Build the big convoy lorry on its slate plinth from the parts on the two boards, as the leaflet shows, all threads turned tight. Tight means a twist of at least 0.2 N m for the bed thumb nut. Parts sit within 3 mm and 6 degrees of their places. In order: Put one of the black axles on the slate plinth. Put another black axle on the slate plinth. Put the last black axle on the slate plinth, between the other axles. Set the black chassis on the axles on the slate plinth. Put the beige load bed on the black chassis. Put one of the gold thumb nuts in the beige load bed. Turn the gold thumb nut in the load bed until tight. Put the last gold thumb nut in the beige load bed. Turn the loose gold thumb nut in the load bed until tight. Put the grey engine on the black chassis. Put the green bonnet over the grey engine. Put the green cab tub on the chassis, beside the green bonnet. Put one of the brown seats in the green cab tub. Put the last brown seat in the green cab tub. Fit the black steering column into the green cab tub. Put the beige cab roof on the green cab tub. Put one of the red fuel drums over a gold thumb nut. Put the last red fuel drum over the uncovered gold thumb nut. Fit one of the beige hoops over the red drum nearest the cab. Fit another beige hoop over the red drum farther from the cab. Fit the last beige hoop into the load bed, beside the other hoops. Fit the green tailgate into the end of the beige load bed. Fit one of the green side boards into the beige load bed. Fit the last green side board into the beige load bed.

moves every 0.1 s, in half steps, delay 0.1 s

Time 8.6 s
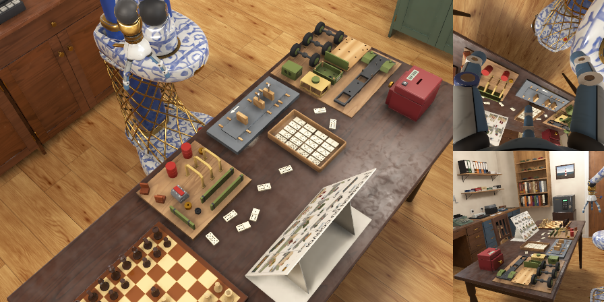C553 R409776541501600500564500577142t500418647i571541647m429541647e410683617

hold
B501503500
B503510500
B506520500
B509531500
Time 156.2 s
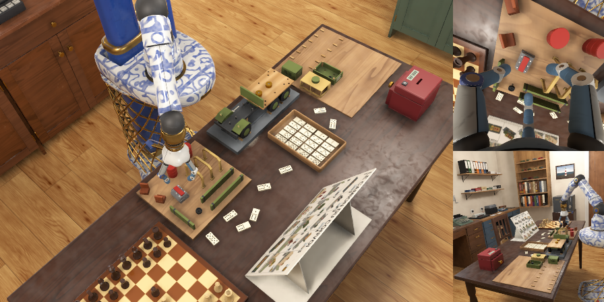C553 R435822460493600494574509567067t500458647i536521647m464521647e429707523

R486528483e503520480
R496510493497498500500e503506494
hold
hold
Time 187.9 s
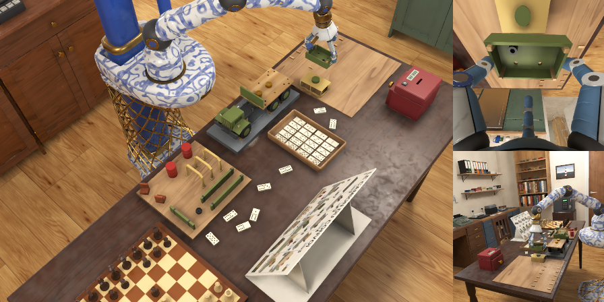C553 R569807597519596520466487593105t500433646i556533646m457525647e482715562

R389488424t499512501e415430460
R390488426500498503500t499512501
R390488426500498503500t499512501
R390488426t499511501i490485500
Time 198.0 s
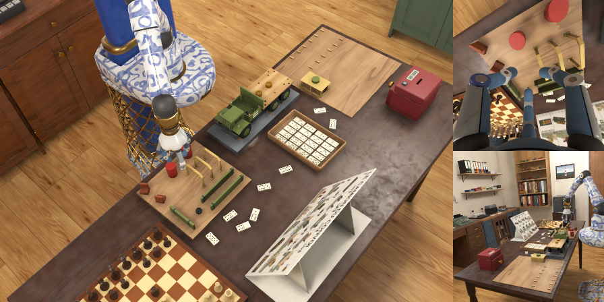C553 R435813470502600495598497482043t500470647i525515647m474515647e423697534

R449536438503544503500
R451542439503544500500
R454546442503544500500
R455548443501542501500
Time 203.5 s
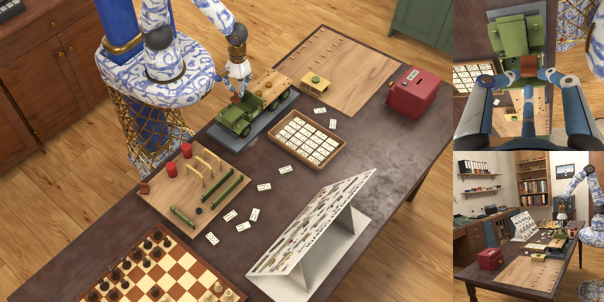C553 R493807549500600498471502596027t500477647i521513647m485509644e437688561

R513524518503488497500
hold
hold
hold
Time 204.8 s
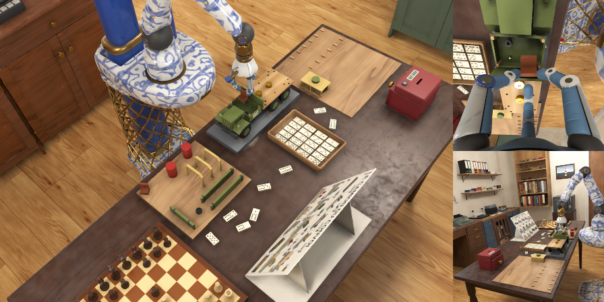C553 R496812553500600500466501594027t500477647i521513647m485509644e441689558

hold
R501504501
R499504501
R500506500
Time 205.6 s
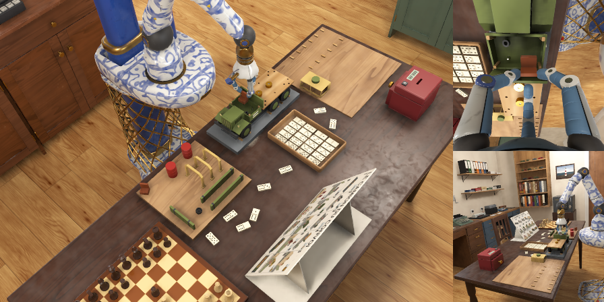C553 R496815554500600500467500594027t500477647i521513647m485509644e443690557

R501506501
hold
R500502500
R500504500
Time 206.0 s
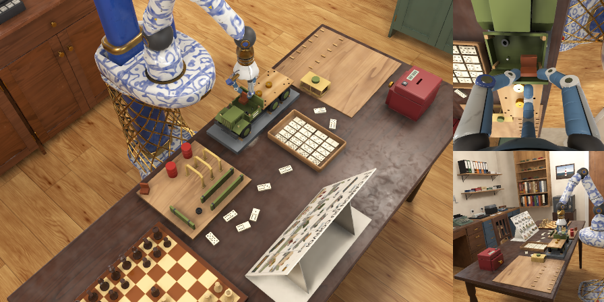C553 R497816554500600500467500594027t500477647i521513647m485509644e444691556

R500506500
R500506500
R500504500
R500504500
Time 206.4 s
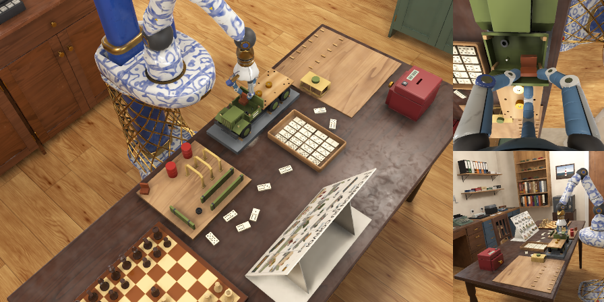C553 R497817554500600500467500594027t500477647i521513647m485509644e445692555

R500506500
R500508500
hold
hold
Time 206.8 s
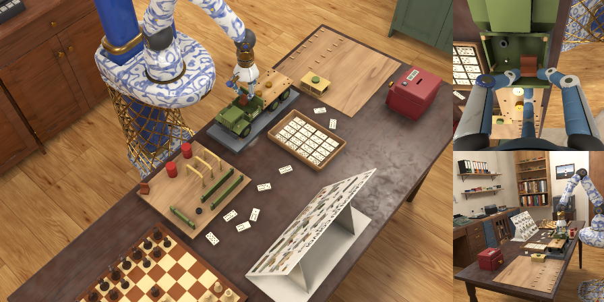C553 R497819554500600500467500594027t500477647i521513647m485509644e446692555

R499500501
hold
R500500500
Rt500503499i497496499
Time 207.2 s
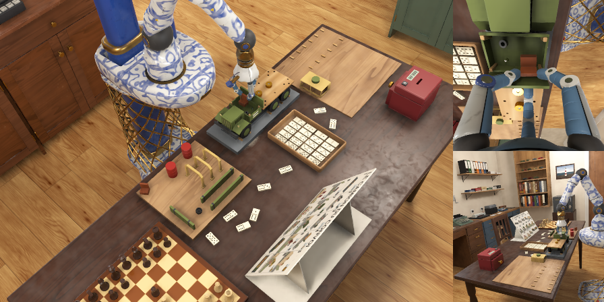C553 R497819554500600500467500594027t500477647i521513647m485509644e446692555

Rt500499500i499500500
Ri501500500m499501500
Rt500498500i501501500m498501500
Rt500498499i502501499m497502500
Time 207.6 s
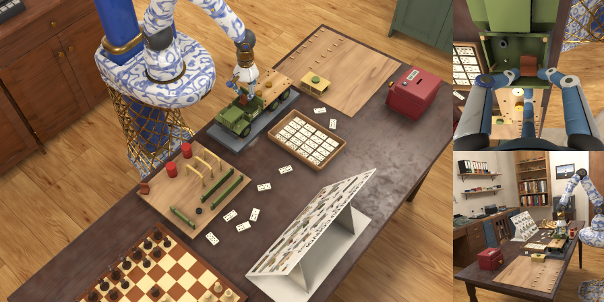C553 R497819554500600500467500594030t500475647i522514648m484509644e446692555

Rt500497499i503501499m497502500
Rt500497500i503501499m494503501
Rt500498500m494503502
Ri501500500m495503502
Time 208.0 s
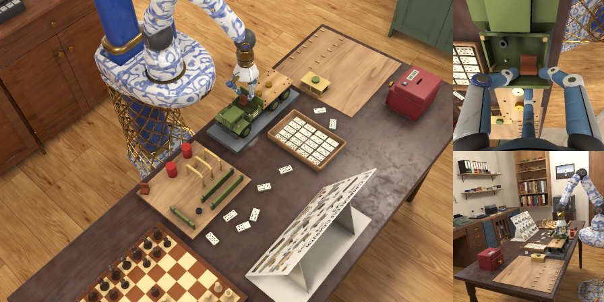C553 R497819554500600500467500594038t500472647i524515647m479512645e446692555

Rm497502501
hold
Rm499501500
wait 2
R500474500
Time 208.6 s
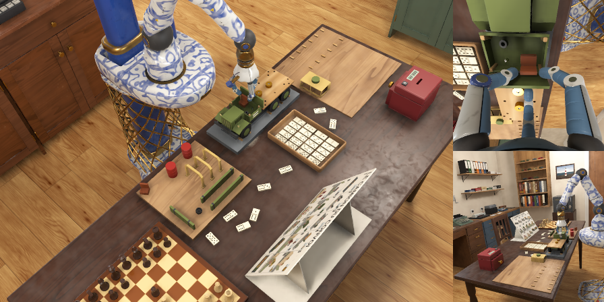C553 R497819554500600500467500594041t500471647i525515647m476514646e446692555

R494450494500504500500t500499500i501500500m498501500
R470444473500514500500
R444456449500526500500
R420474425500538500500
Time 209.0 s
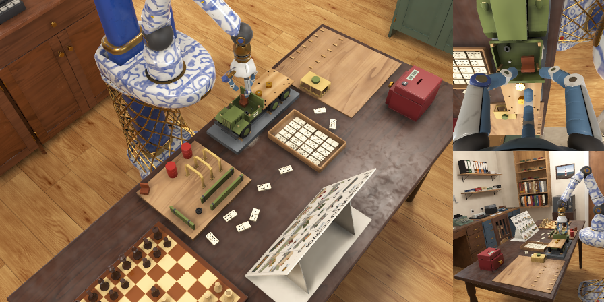C553 R491809548501600500476501597043t500470647i526515647m474515646e435687561

R403490413500546503500
R399498409500548503500
R397500408500548503500
R397500408499548501500
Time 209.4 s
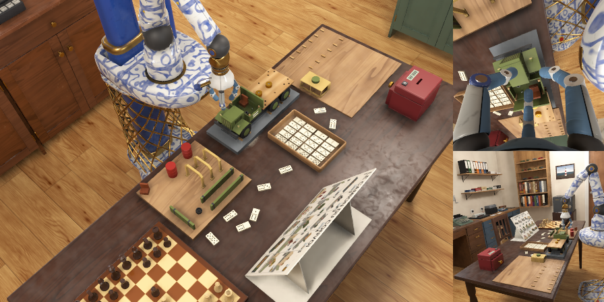C553 R470807529500600500510500599044t500470647i526515647m474515646e427685565

R396500406499548501500
R399500406499548501500
R399500406499548501500
R397500405500548503500
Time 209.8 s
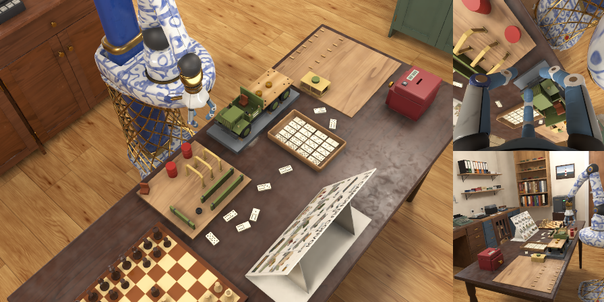C553 R449807510501600500544499590044t500470647i526515647m474515646e423686560

R396502406499550504500
R397512408497550503500
R400522408497550503500
R403540410499546501500
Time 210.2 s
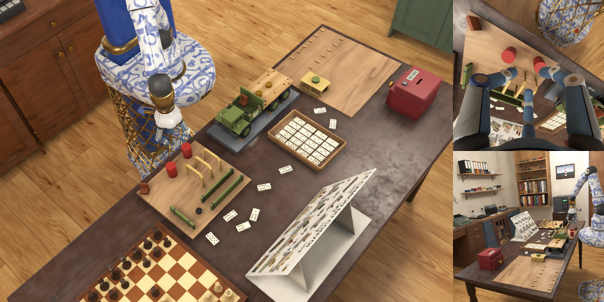C553 R430809493501600500569499572044t500470647i526515647m474515646e419688551

R407556415499542501500
R414570422499538501500
R427576432497534503500
R445564447497526503500
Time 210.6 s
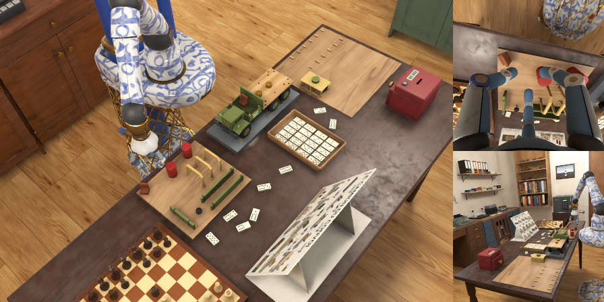C553 R410823474501600501589499546044t500470647i526515647m474515646e411700529

R463546466497518503500
R482524482
R494510494499502501500
hold
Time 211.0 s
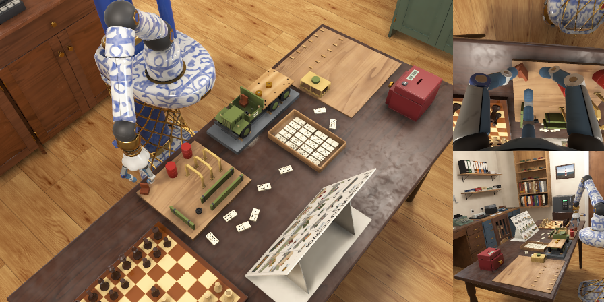C553 R405829469500600500592500539044t500470647i526515647m474515646e409705524

hold
hold
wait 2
R501512499500504500500
R501524499501506499500
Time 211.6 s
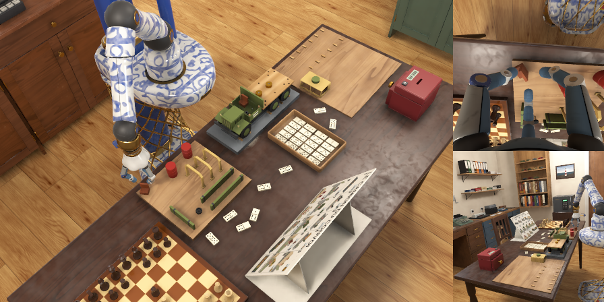C553 R405829469500600500592500538044t500470647i526515647m474515646e409706523

R501530499
R501526501500502500500
R501514501
R500504500
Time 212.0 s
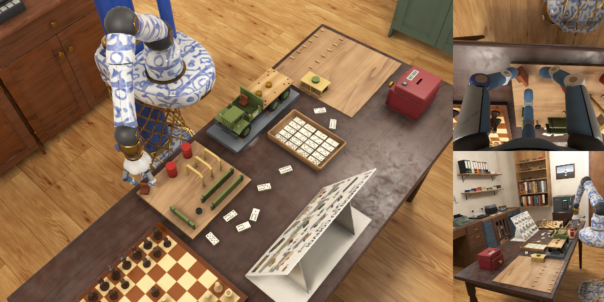C553 R405835469500600500593500536044t500470647i526515647m474515646e409709520

hold
Rt500505500i495497500m504498500
hold
Rt500505500i495497500m504498500
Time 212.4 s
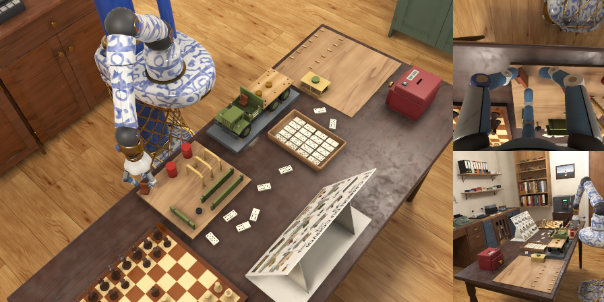C553 R405835469500600500593500536037t500474647i523513647m476514646e409709520

Rt500505500i495497500m504498500
Ri497498500m504497500
Rt500502499i497498499m503498499
Rt500503498i496498498m504496498
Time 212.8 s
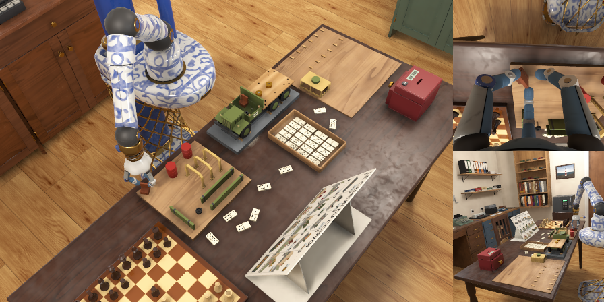C553 R405835469500600500593500536031t500476647i519510647m478514647e409709520

Rt500506498i495497498m506495497
hold
Rm505495498
hold
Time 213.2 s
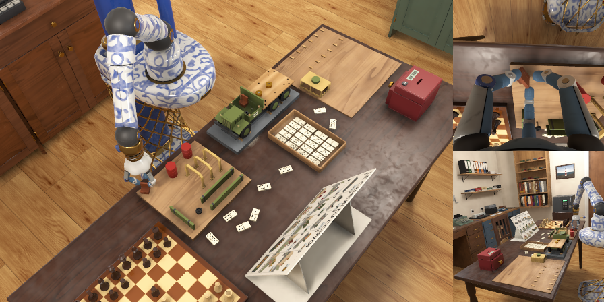C553 R405835469500600500593500536026t500478647i514508645m480514646e409709520

hold
R500476500
R501448501
R506418506
R515400513500502500500
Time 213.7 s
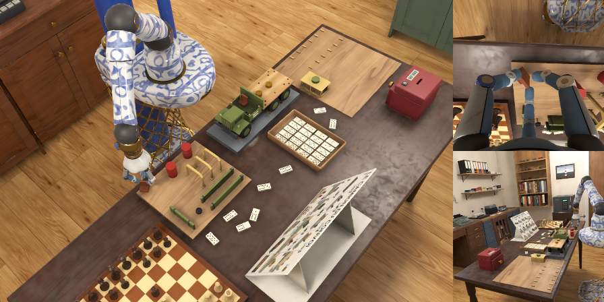C553 R405828469500600500593500536026t500478647i514508645m480514647e410703526

R545412534500508500500
R577438558501514501500m504493498
R597464573501518501500
R603480578503518503500
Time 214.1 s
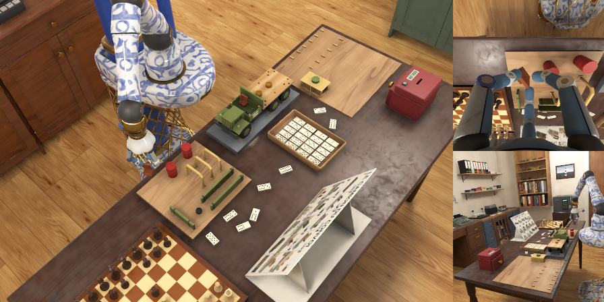C553 R417811478499600499596501529026t500478647i514508645m479514647e417693541

R604486580503518503500
R606486578501518501500
R604488580501518501500
R604488580501518501500
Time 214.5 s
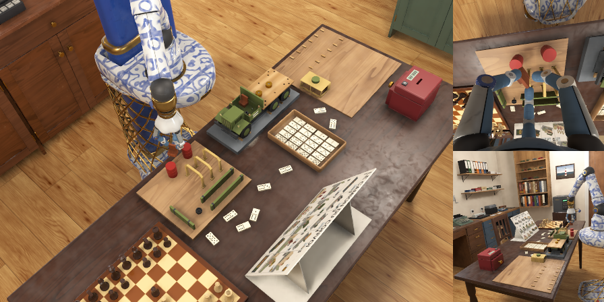C553 R438808495497600499599503516026t500478647i514508645m479514647e425688552

R606488578501518501500
R606486578501518501500
R604488580503518500500
R604490580503518500500
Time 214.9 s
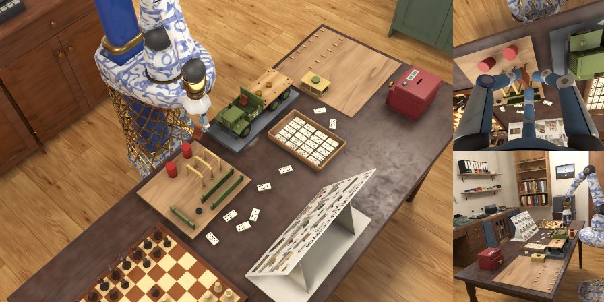C553 R460806511495600500600505503026t500478647i514508645m479514647e430687560

R607492580504518501500
R607494580504518501500
R607496580503518500500
R606500578501518501500
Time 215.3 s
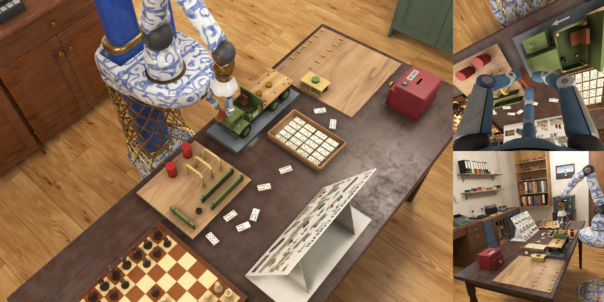C553 R482804528494600502599507490026t500478647i514508645m479514647e437687562

R600510575501518501500
R590520568503516500500
R565530548501510499500
R537534528501506499500
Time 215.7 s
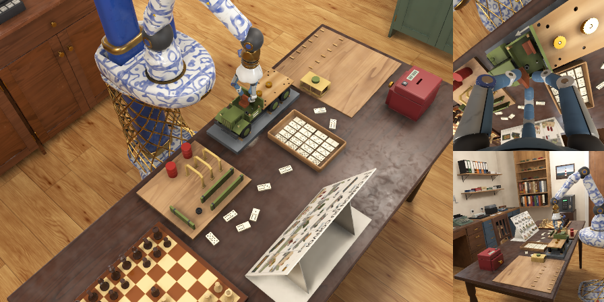C553 R501806543492600504597508479026t500478647i514508645m479514647e448692560

R515524513
hold
hold
hold
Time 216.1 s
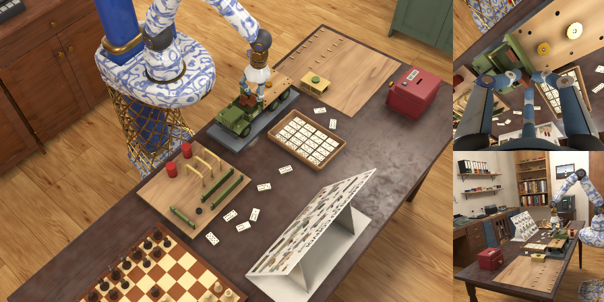C553 R504810546493600504597508477026t500478647i514508645m479514647e451693559

hold
hold
R500500500
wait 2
R500502500
R501506499
R501510499
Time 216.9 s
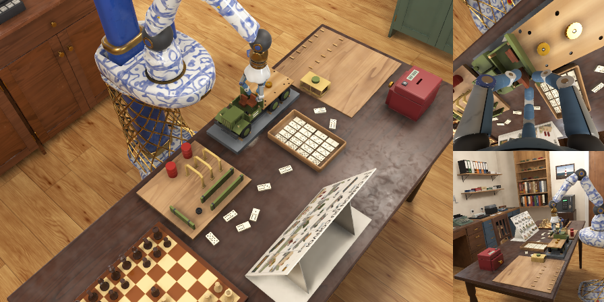C553 R505811546493600504597508477026t500478647i514508645m479514647e451693559

R499512499503498500500
R499510499
R500510500
R501510501
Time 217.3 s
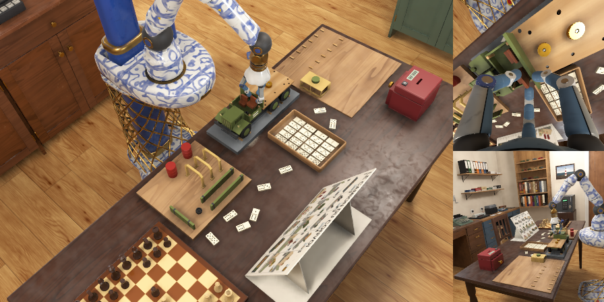C553 R505813545493600506597508478026t500478647i514508645m479514647e453694557

R501508501
R500508500
R501508501
R501506501
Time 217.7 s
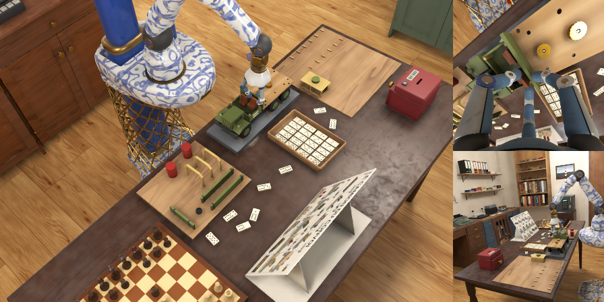C553 R505815545493600505597508478026t500478647i514508645m479514647e454695557

R500504500
hold
R500504500
R500506500
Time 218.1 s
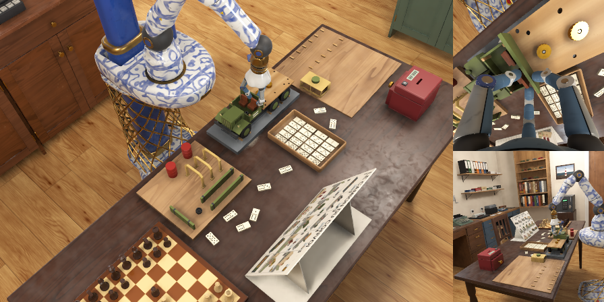C553 R505816546493600505597508478026t500478647i514508645m479514647e455695557

R500508500
R500506500
R500504500
R500504500
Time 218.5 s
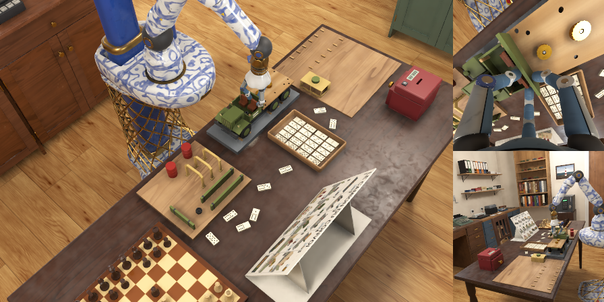C553 R505818546493600505597508478026t500478647i514508645m479514647e455696556

hold
hold
hold
hold
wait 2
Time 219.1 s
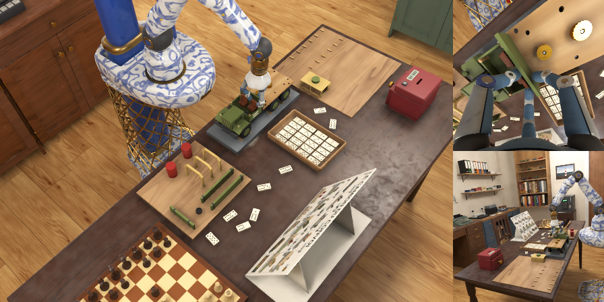C553 R505818546493600505597508478026t500478647i514508645m479514647e456696556

Rt500503499m503495499
Rt500501500m501499500
Rt500499500i501500500m499500500
Rt500498500i502501500m499501500
Rm498501499
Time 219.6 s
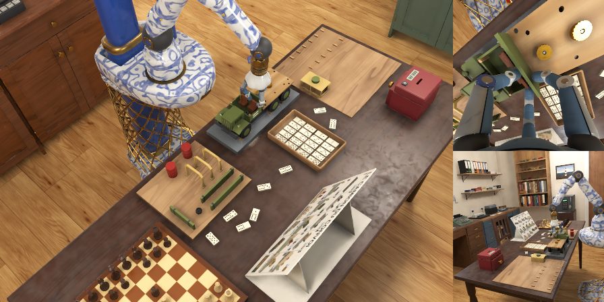C553 R505818546493600505597508478027t500477647i514508645m478514647e456696556

Rt500497499i503502500m498501499
Rt500496500i507504501m496502500
Ri508505501m497500500
Rt500498500i507504501m499499500
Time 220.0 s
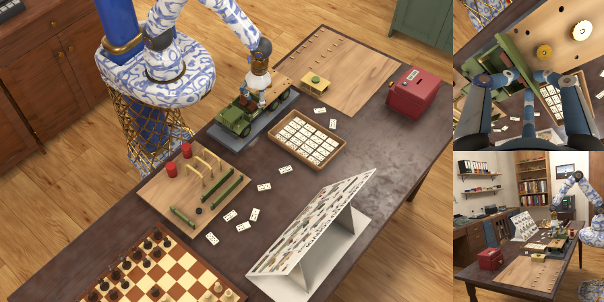C553 R505818546493600505597508478036t500473647i519510645m475516647e456696556

Ri504503501
Rm501499500
hold
hold
R499476501
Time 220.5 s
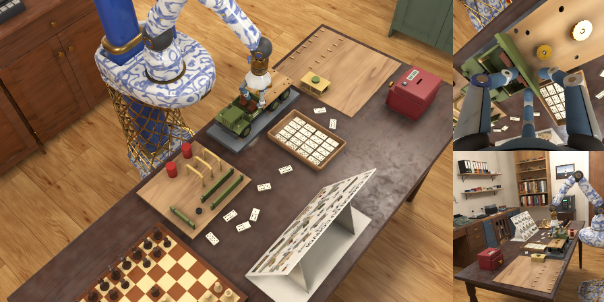C553 R505818546493600505597508478041t500472647i524514646m475515647e456696556

R496452496t500503500i498499500m502498500
R482446465500492500500t500502499m502499499
R466456429500484500500t500504498i495497498m505497498
R452474401499478499500t500503500i498499500m503498500
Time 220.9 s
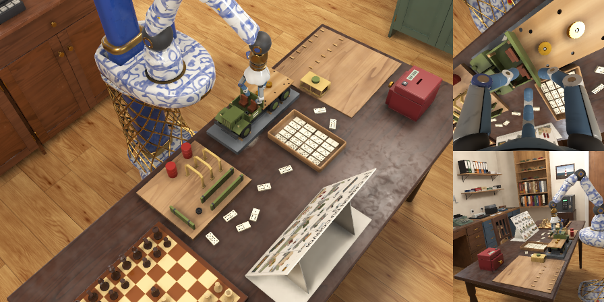C553 R502809541493600505598508482037t500474646i522513646m477513646e448692557

R444490389499474499500t500502500i497498499m503498499
R441498384499472499500t500502500i498498499m502499499
R441498381499472499500t500499501i501500501m499501501
R438498381497472497500t500502500i497499500m503499500
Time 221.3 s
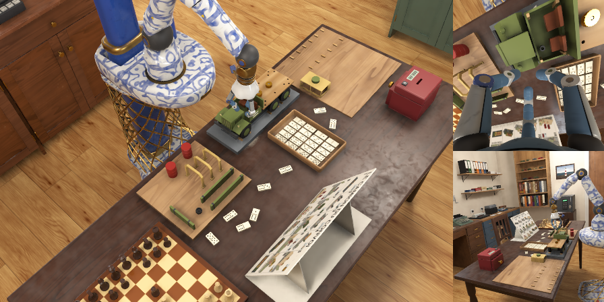C553 R491807517494600504600506501030t500477646i519511645m480511645e442693550

R438498381497474497500t500500501i501501502m499501502
R441498381497474497500t500502499i498499499m502499499
R441498381499472499500t500499501i502501501m499501501
R441500381499472499500t500499500
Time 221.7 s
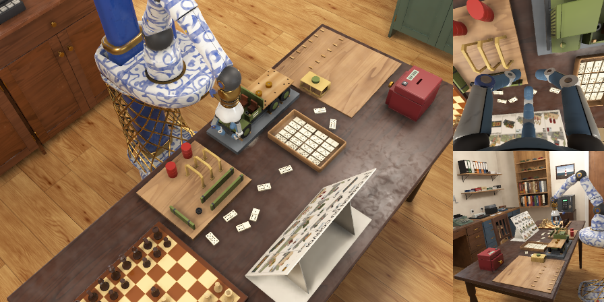C553 R478806492496600502598504520029t500477646i519511646m481511646e437696539

R441504381497472497500
R441518384497472497500m499500500
R443534388497472497500
R448556394497476497500
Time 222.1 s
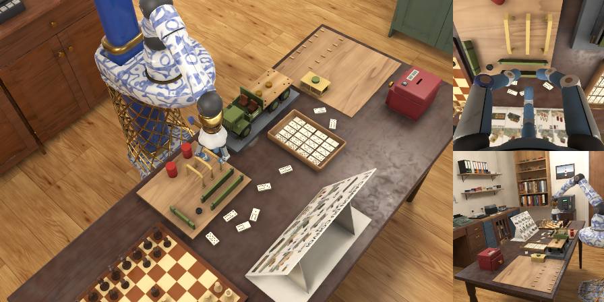C553 R467808470497600501593502538031t500476646i520512647m480512647e433702529

R454574402499480499500
R459584414499482499500
R464586426497484497500
R472570446497488497500
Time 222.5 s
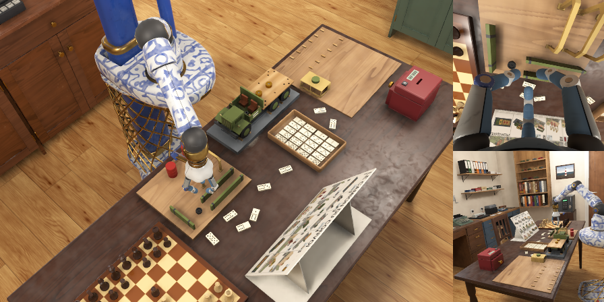C553 R456824447499600501585500553032t500476646i521512647m479512646e428722510

R483548463499492499500
R494524483497496500500
hold
R501500501
